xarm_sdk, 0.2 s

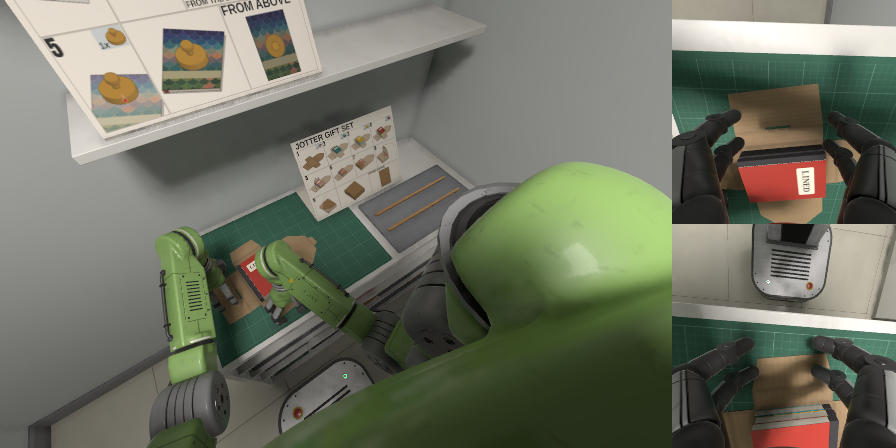R 358 -56 864, -15 6 -99, -11 99 7, 61, tips 18 -39 140, 18 38 140, -18 39 140, -18 -38 140. L 507 93 912, 0 0 -100, 100 0 0, 96, tips 18 56 147, 18 -56 147, -18 -56 147, -18 56 147. Base. Camera 93 -40 1651, 47 -31 -82, -55 -84 0
right.set_servo_cartesian([358.0, -56.0, 864.0, 175.8, -7.9, -173.1])
right.set_gripper_position(414)
right.move_thumb(18.4, -39.0, 140.2)
right.move_index(18.4, 38.4, 139.9)
right.move_middle(-18.4, 38.7, 139.6)
right.move_ring(-18.4, -37.6, 140.1)
left.set_servo_cartesian([506.6, 93.3, 911.6, -179.9, 0.1, 90.0])
left.set_gripper_position(647)
left.move_thumb(18.4, 55.9, 146.5)
left.move_index(18.4, -56.0, 146.6)
left.move_middle(-18.4, -56.0, 146.6)
left.move_ring(-18.4, 56.3, 146.6)
base.move(0.0, 0.0, 0.0)

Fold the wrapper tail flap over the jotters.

right.set_servo_cartesian([355.4, -46.6, 862.5, 175.4, -8.4, -175.5])
right.set_gripper_position(415)
right.move_thumb(18.4, -39.1, 140.2)
right.move_index(18.4, 38.8, 140.0)
right.move_middle(-18.4, 39.0, 139.7)
right.move_ring(-18.4, -34.4, 139.8)
left.set_servo_cartesian([506.4, 93.2, 911.7, -179.9, 0.1, 89.9])
left.set_gripper_position(645)
left.move_thumb(18.4, 56.1, 146.3)
left.move_index(18.4, -55.8, 146.5)
left.move_middle(-18.4, -55.8, 146.5)
left.move_ring(-18.4, 56.4, 146.5)
